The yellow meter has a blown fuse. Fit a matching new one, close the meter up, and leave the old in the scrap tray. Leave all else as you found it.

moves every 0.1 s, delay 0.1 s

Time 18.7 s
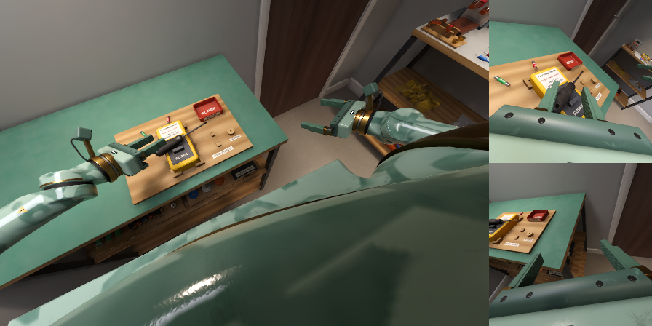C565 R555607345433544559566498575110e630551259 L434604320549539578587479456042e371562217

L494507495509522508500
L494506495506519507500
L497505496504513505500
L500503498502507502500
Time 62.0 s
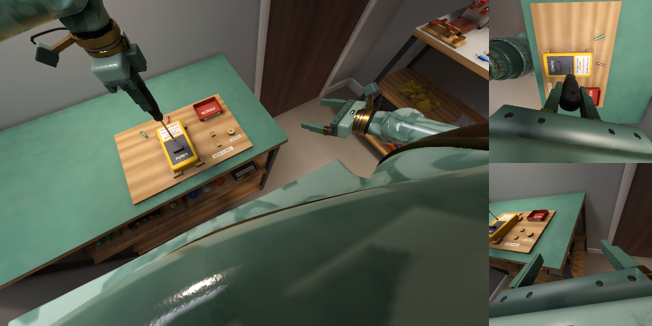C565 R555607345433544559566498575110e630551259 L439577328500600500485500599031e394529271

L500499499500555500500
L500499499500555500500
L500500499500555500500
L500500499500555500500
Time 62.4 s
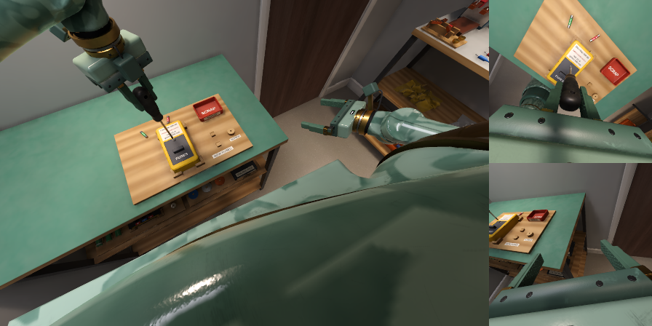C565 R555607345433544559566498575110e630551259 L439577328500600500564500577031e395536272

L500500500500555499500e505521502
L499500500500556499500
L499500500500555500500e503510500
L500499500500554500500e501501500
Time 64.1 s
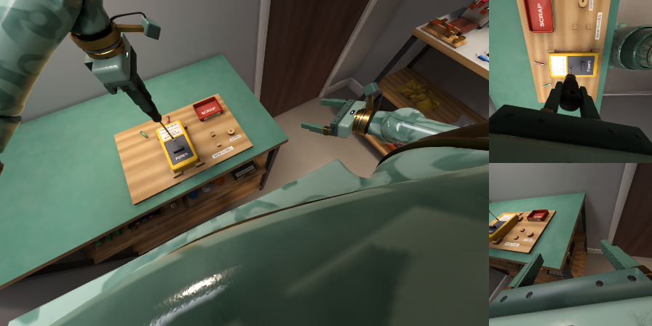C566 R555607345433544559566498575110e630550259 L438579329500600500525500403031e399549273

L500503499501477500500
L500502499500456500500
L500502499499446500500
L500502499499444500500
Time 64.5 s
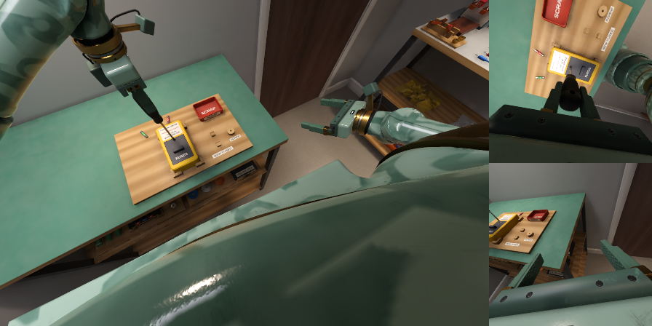C565 R555607345433544559566498575110e629551260 L438579329500600501565500424031e397548273

L500502499499444500500
L500502499499443500500
L501502499499444500500
L501502499499445500500
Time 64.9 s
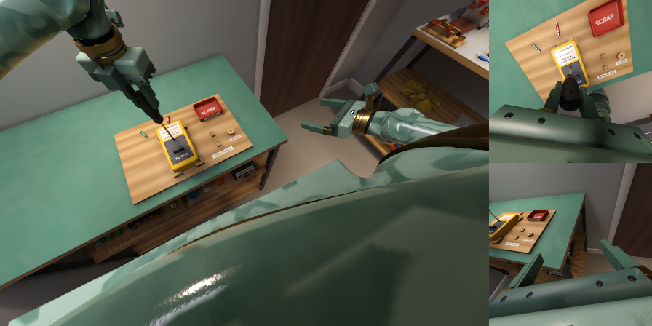C565 R555607345433544559566498575110e630551260 L438579328500600501600500498031e395539272

L501502499499444500500e499486499
L501502499500444500500
L501502499500444500500
L501502499500444499500
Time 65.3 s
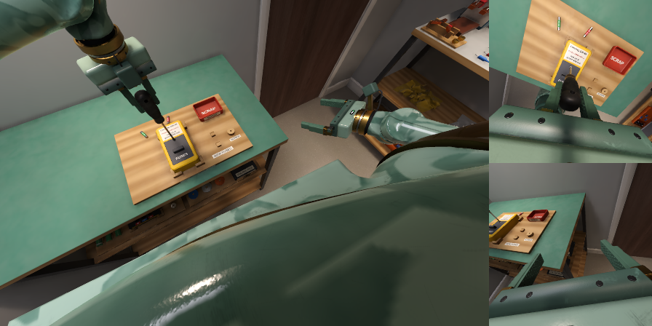C565 R555607345433544559566498575110e629551260 L439579328499600501568500574031e394532271

L501502500500444499500
L501502500499443499500
L501502500499444499500
L500502500500444500500
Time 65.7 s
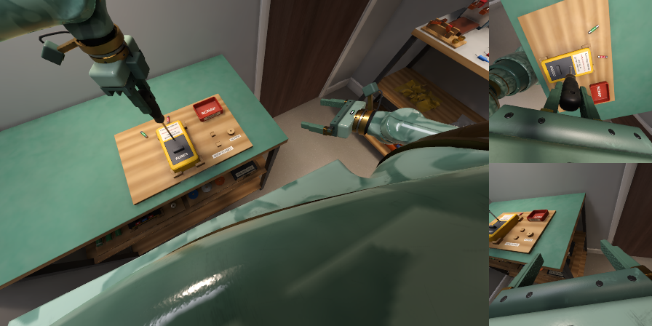C565 R555607345433544559566498575110e629551260 L439579328500600501489499599031e395523271

L500502500500444500500
L500502500500444500500
L500502500500444500500
L500502500500445500500
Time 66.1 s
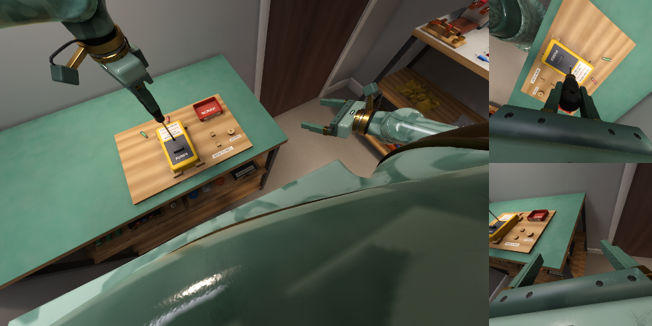C565 R555607345433544559566498575110e629551260 L439579329500600501418499558031e396516271

L499502500500444499500
L499502500500445499500e509481499
L500502500500444500500
L500502500500445500500e509486500
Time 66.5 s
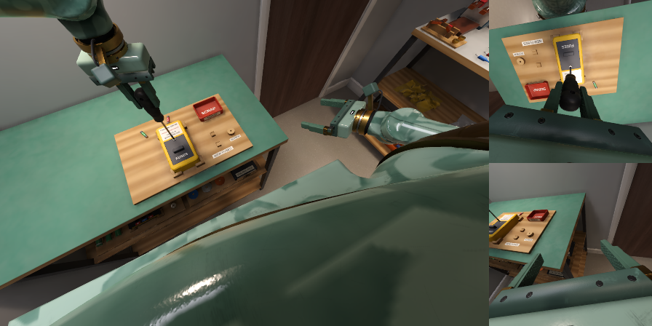C565 R555606345433544559566498575110e630550260 L439579329500600500403500478031e400507270

L499502500500444500500e503495500
L499502500500443500500e500500500
L499502499500444500500e500500500
L499502499500444500500
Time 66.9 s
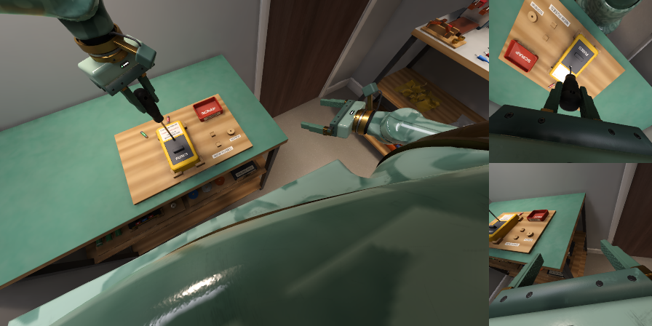C565 R555607345433544559566498575110e629551260 L438580329500600500453500412031e402504270

L500502499500444500500
L500502499500447500500
L500502499500467500500
L500502499500489500500
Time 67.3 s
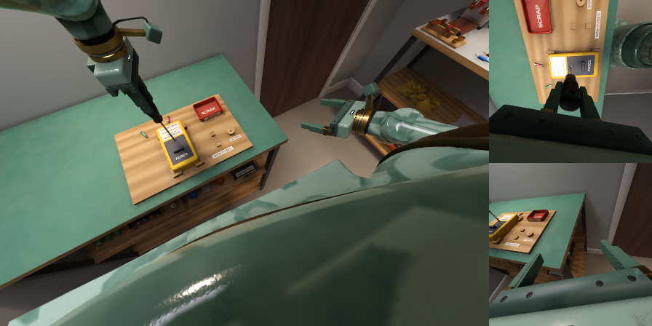C565 R555607345433544559566498575110e629551260 L438580329500600500528500404031e406499270

hold
hold
L500496500500500500500
L500492500500504500500
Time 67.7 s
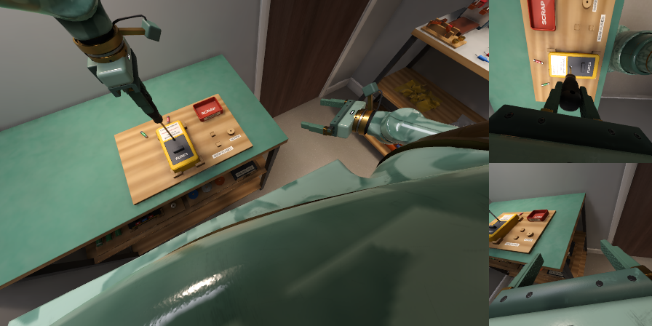C565 R555607345433544559566498575110e629551260 L438579328500600500532500405031e407497270

L500492500500524500500
L500496500500546500500
L500499500500555500500
L500500500500557500500
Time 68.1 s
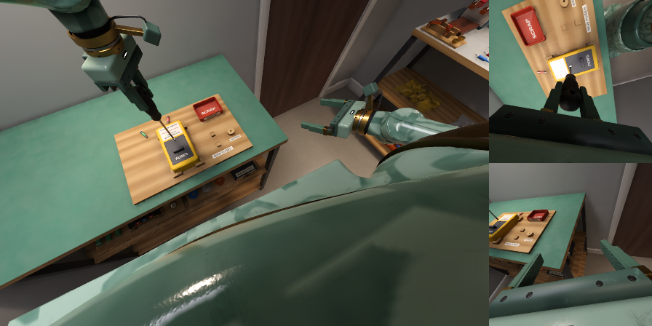C565 R555607345433544559566498575110e629551259 L438577329500600500485500401031e404500269

L500500500500556500500
L500500500500557500500
L500500500500557500500
L501500499500556500500
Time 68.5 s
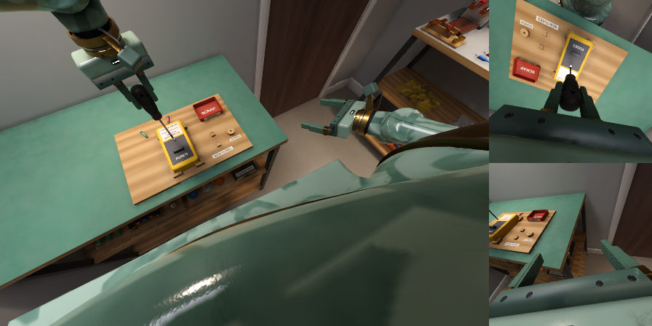C565 R555607345433544559566498575110e629551259 L438577329500600500415500447031e398509270

L501499499500557500500
L501499499500556500500
L501500499500556500500
L500500500500557500500
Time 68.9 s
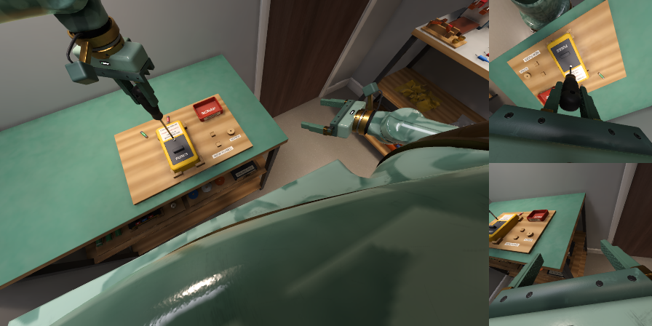C565 R555607345433544559566498575110e630551259 L439577329500600500405500530031e395518270

L500500499500558500500
L500500499500557500500
L500500499500557501500
L501500499500556500500
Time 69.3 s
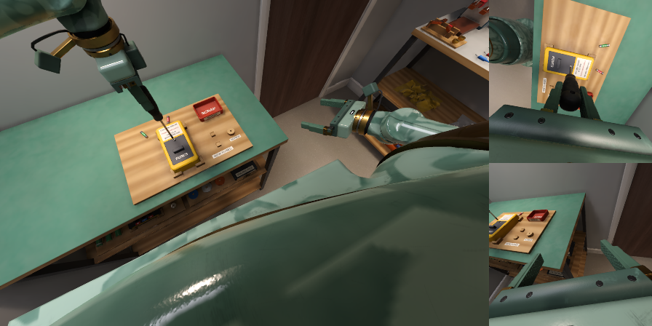C565 R555607345433544559566498575110e630551259 L439577328500600500462500592031e394526271

L500499499500557500500
L500499499500556500500
L500500499500557500500
L500500499500557500500
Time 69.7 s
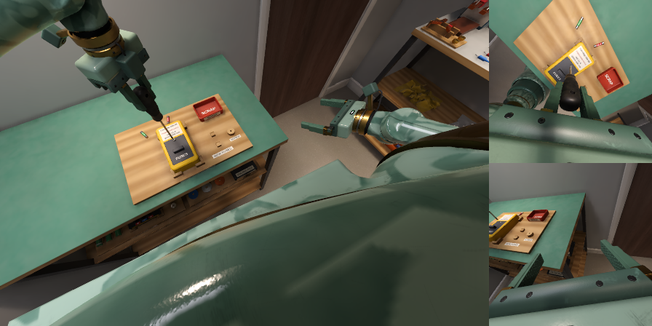C565 R555607345433544559566498575110e630551259 L439577328500600500546500589031e395534272

L500500499500556500500
L500500500500553500500
L500500500500533500500
L500499500500511500500
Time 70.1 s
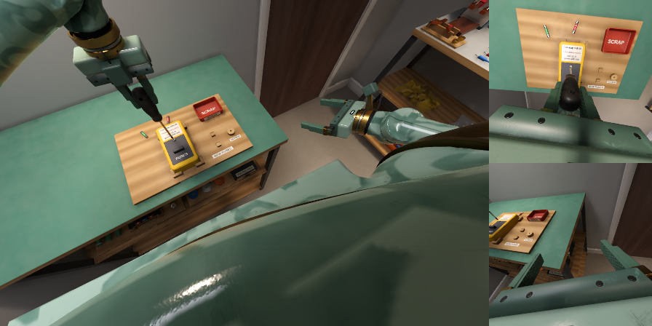C565 R555607345433544559566498575110e630551259 L439577328500600500596500529031e396541273

L500499499
hold
hold
L500502500
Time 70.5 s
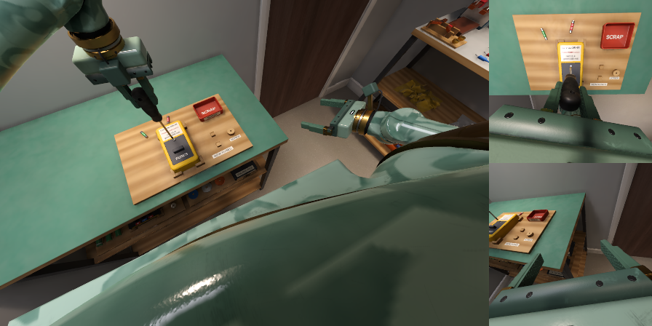C565 R555607345433544559566498575110e630551259 L439577328500600500597500525031e396542273

L500504500501500499500
L500505500
L500506499500496500500e501508500
L500504499499477500500
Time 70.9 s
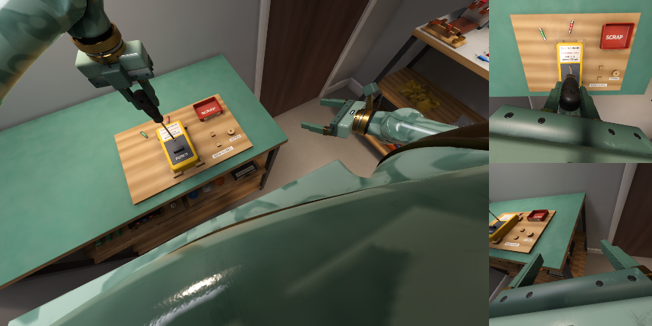C565 R555607345433544559566498575110e630551259 L438579328501600501596499526031e396544272

L501502500500458500500
L500502500500448500500
L500502500500446500500
L500502500500446500500
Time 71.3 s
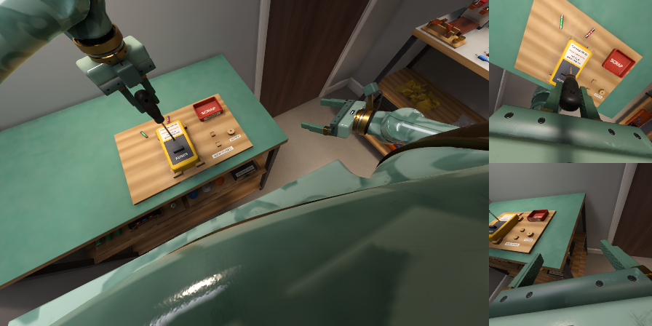C565 R555607345433544559566498575110e629551260 L439579328500600501562499578031e395539272

L501502500500447500500
L500502500500447500500e499487499
L500502500499446500500
L500502500499446499500
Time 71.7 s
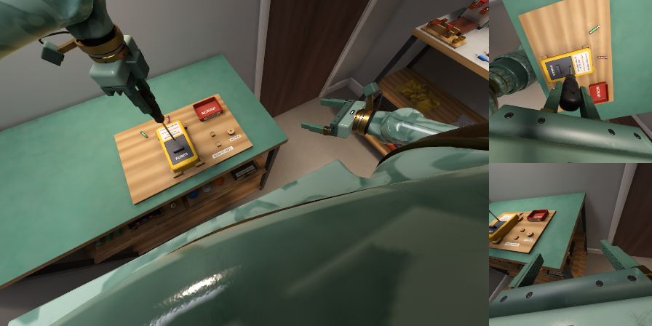C565 R555607345433544559566498575110e629551260 L439579329500600501487499599031e394532271

L500502500500450500500
L500502500500469500500
hold
hold
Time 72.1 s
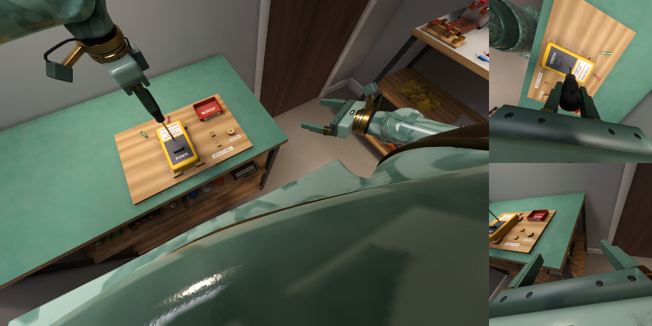C565 R555607345433544559566498575110e629551260 L439579329500600500435500576031e394526271

hold
L500498499
L500495499
L498489498501506501500
L497486497502514502500
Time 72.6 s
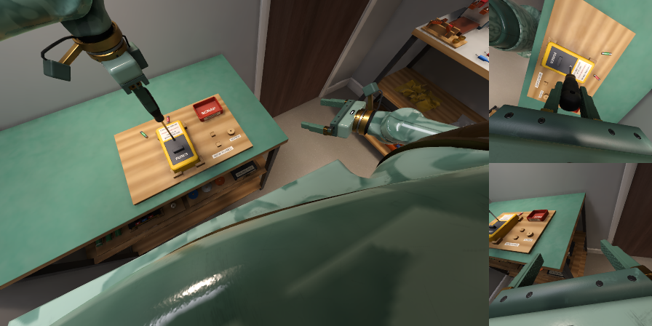C566 R555607345433544559566498575110e630551259 L439578328500600501436500577031e394525271

L494486495504522503500
L491488493505529505500
L490491490506532507500
L489494489506533509500
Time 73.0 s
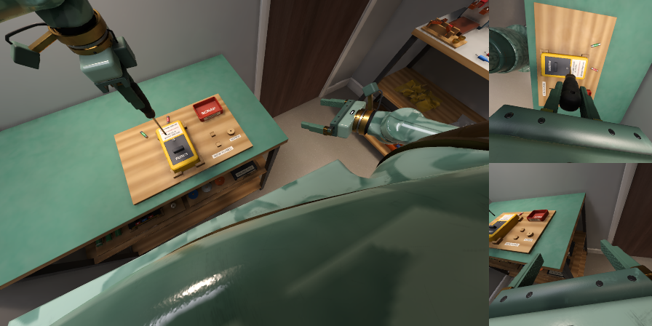C566 R555607345433544559566498576110e630551259 L436573326495600508468491594031e391524268

L488497489506532510500
L486499488506531512500
L485501486507531514500e483518482
L484504485507531515500e483520480
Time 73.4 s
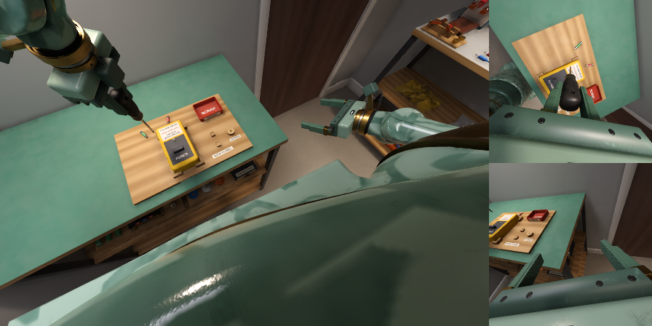C566 R555607345433544559566498576110e629551259 L430572321486596523518480596031e385528262

L485509483507529517500e483520478
L485514482509526519500
L485519482510524521500
L484523481510522522500
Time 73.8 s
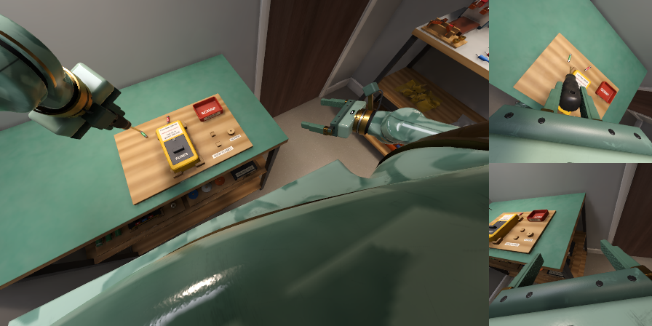C565 R555606345433544559566498576110e630551259 L423577314475586544562480576031e377537252

L485528481511518522500
L487532482513514520500
L491538483515509518500
L494540485516505516500
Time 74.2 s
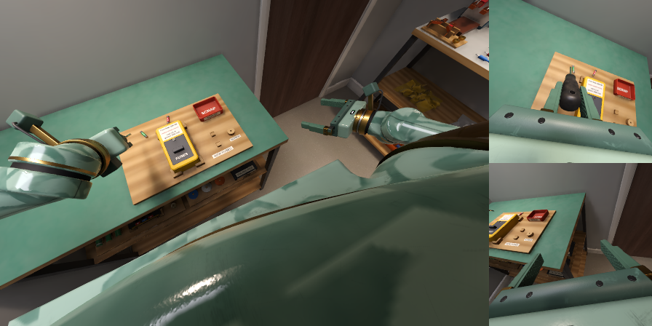C565 R555606345433544559566498576110e630550259 L417590306464566566584492554031e373552238

L494541487516504515500
L494541489516503514500
L495535492512502510500
L497528495508502506500
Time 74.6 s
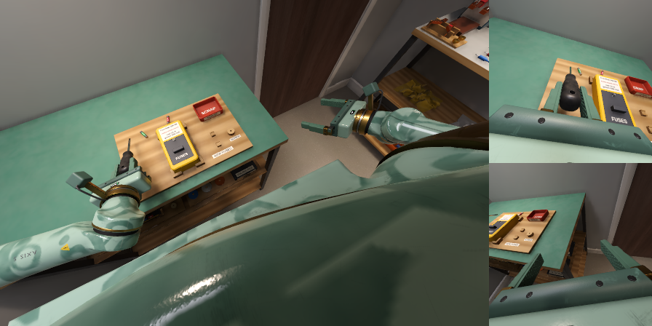C565 R555606345433544559566498575110e630550259 L414609300456540580587499549031e375567227

L498524497505501503500e505508501
L499521497504500502508
L501518496
L502516496
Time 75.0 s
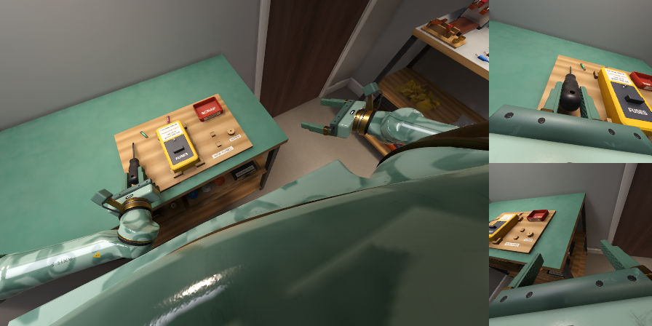C565 R555607345433544559566498575110e630551259 L413619299455532584588499548032e377572227

L502517497
L501516499
L500512499
L500508500
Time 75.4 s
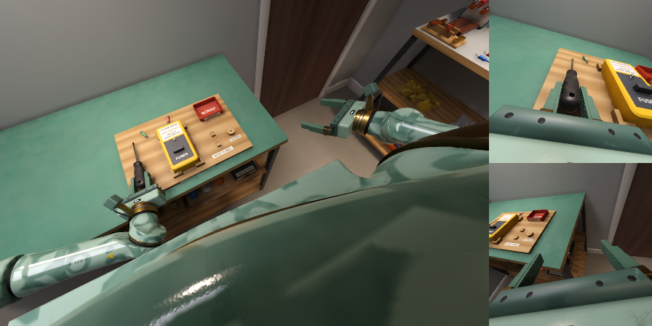C565 R555607345433544559566498575110e630551259 L414626298455532583588499548032e380575227

L500504500
hold
hold
L500500500500500500518
hold
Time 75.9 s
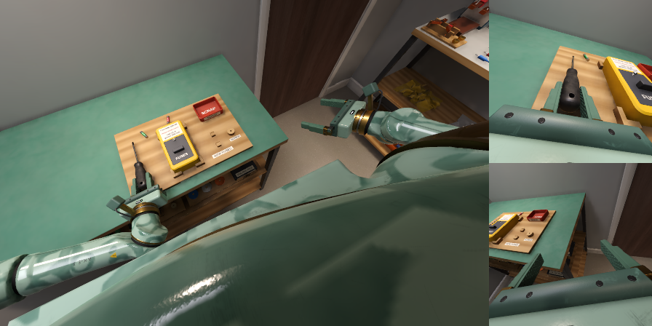C565 R555607345433544559566498575110e629551259 L414627298455532583588499548032e380576227

hold
hold
L500497500
L499493501
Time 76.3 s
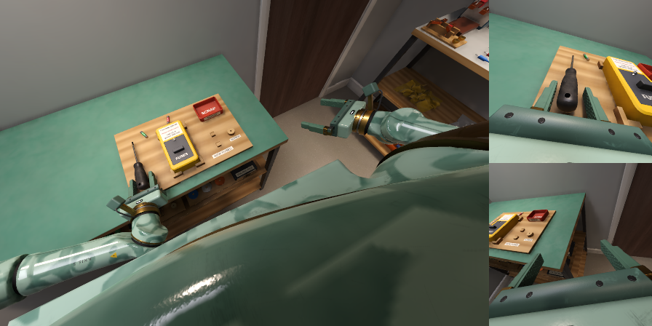C565 R555607345433544559566498575110e630551259 L414628298455532583588499548050e380576227

L500487502
L501480503499500499500e495490502
L505476506497500498503e495490506
L513475511494500497500e500495511
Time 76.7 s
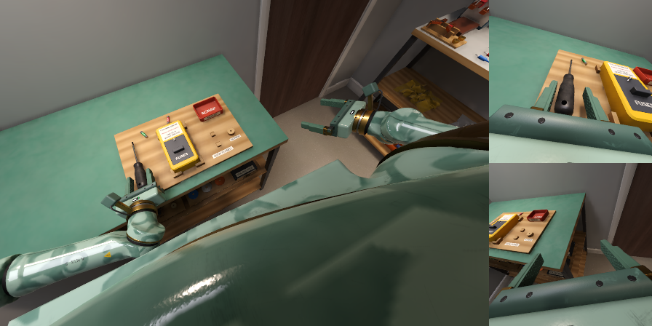C565 R555607345433544559566498575110e630551259 L414622299455533583588499548050e379574227

L522477515492500496500e506502518
L529480518490500495500e513507526
L535487520488500494500e520512531
L537493522488499493500e526515533
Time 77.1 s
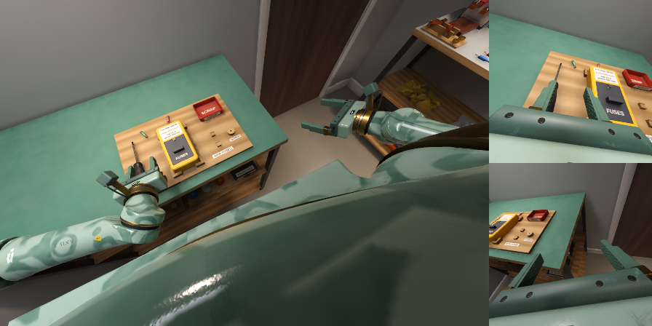C565 R555606345433544559566498575110e630550259 L423612305457545579588500548053e381574235

L536500522489499494500
L532505521491500495500
L527506517493500496500
L519505512496500497500
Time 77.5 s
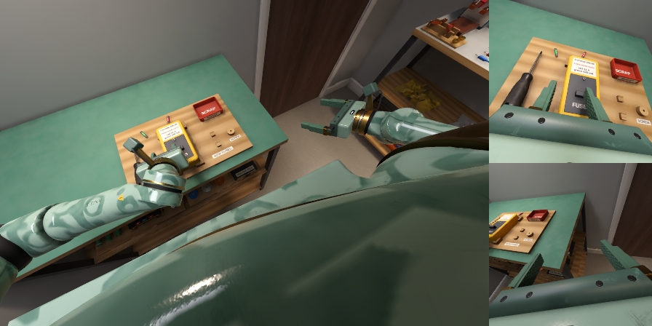C565 R555607345433544559566498575110e629551259 L438612315461561569587500549053e393580248

L511503506498501498500
hold
L500500500500500500500
hold
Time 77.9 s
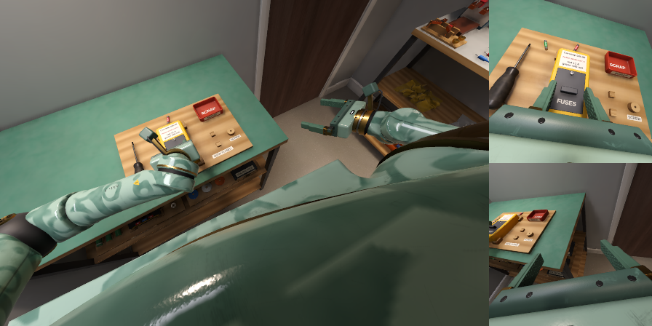C565 R555607345433544559566498575110e630551260 L444613318463565567588500548053e398582252

hold
L499502501
L499505502
L498508504
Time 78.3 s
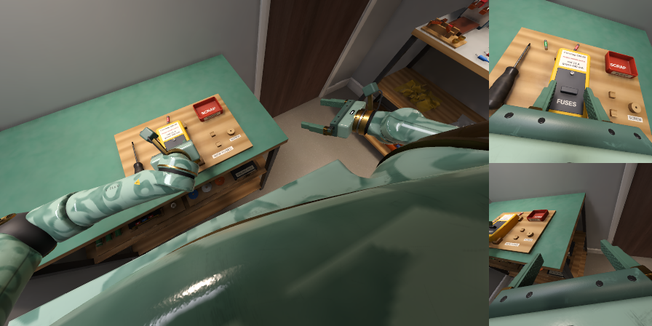C565 R555607345433544559566498575110e629551260 L444614318463565567587500548053e398582252

L498511504
L498509503
L499506502
L500503501
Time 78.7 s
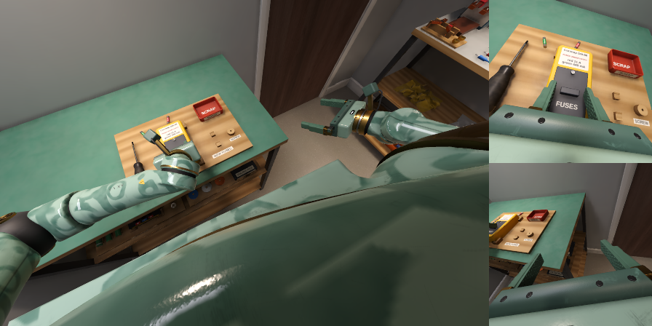C565 R555607345433544559566498575110e630551259 L443618320463565567587500549053e398582253

hold
L500500500
L500500500500500500460
L500500500500500500460
L500500499500500500460
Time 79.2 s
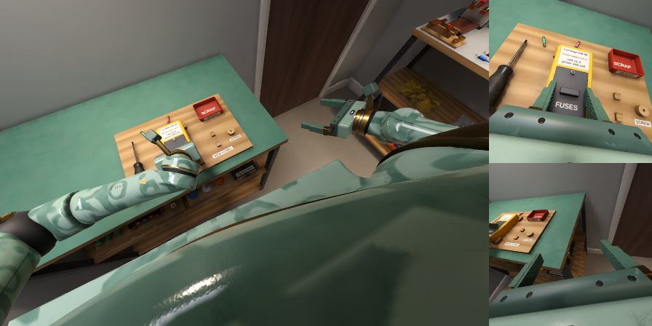C565 R555607345433544559566498575110e630551259 L443619321463565567587500549044e398581253

L500500499500500500490
L500499500500500500490
L500498500500500500490
L500497500
L500496500
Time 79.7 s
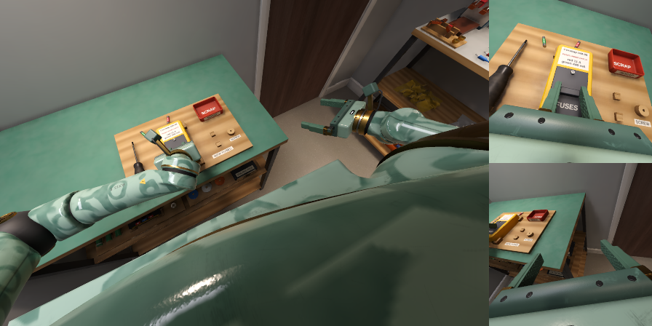C565 R555607345433544559566498575110e630551259 L443618321463565567587500549035e398581253

L500496500
hold
hold
L500499499
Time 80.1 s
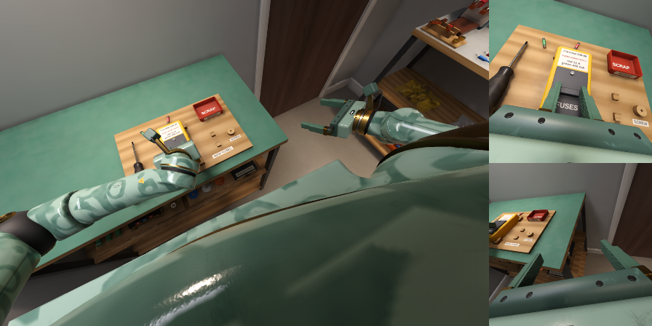C565 R555607345433544559566498575110e630551259 L443617321463565567587500549035e398581253

hold
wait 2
L499496500
L496492499
L486490496e486490495
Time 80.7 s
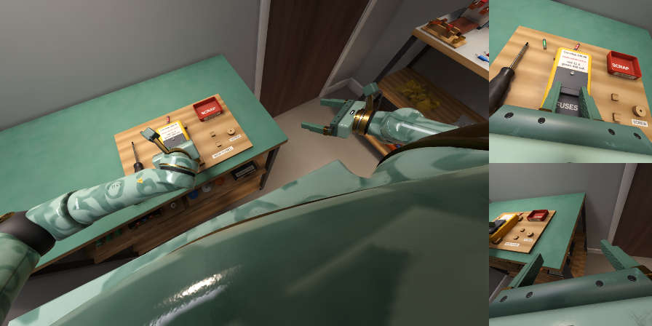C565 R555607345433544559566498575110e629551259 L443616320463565567587500549035e398581253

L474490492
L460494488
L450498485
L444500484
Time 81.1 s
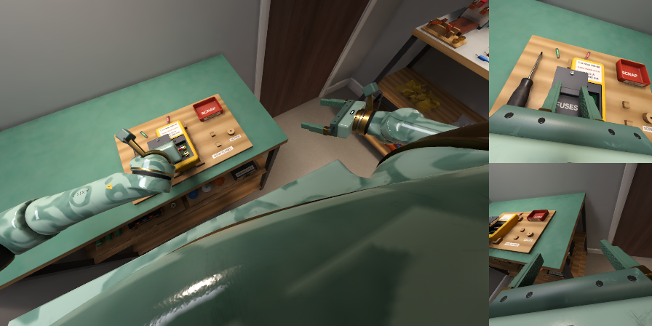C566 R555607345433544559566498576110e629551259 L429613316463565567587500548035e388575247

L443501483
L442502483
L443503483
L448509484
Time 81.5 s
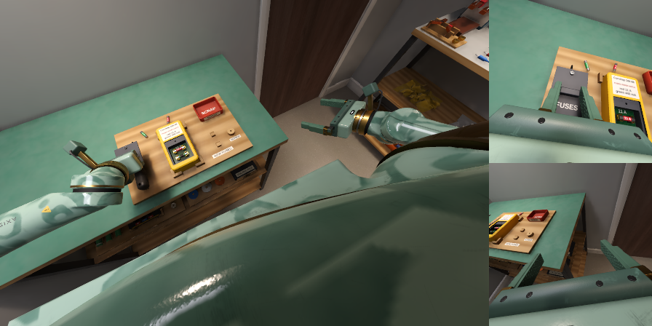C565 R555607345433544559566498576110e630551259 L404614310463565567587500549035e373563228

L455516485
L463523488
L472528490e499497488
L482527492
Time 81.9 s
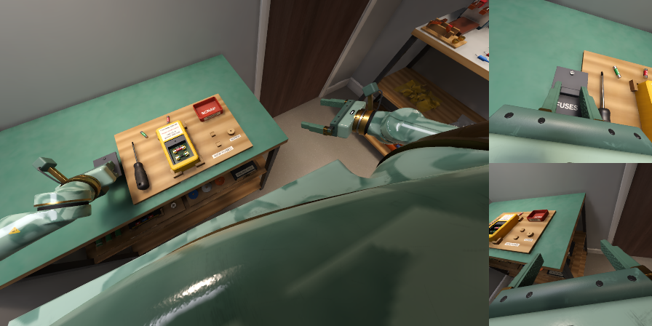C565 R555607345433544559566498575110e630551259 L385622304463565567587500549035e369557213

L490522495
L496516497
L499509499
L500503500
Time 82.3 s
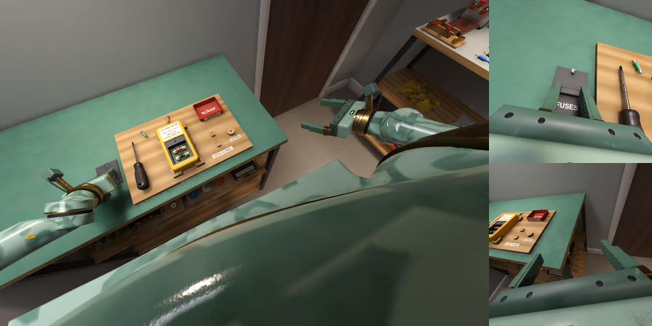C565 R555607345433544559566498575110e629551260 L381631302463564567587500549035e370558212

hold
hold
hold
hold
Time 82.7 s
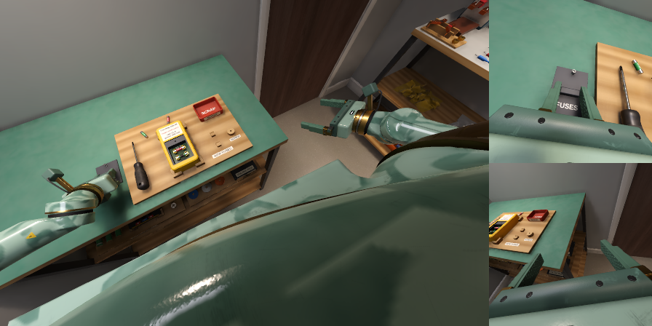C565 R555607345433544559566498575110e629551260 L381631302463564567587500549035e370558212

hold
hold
hold
hold
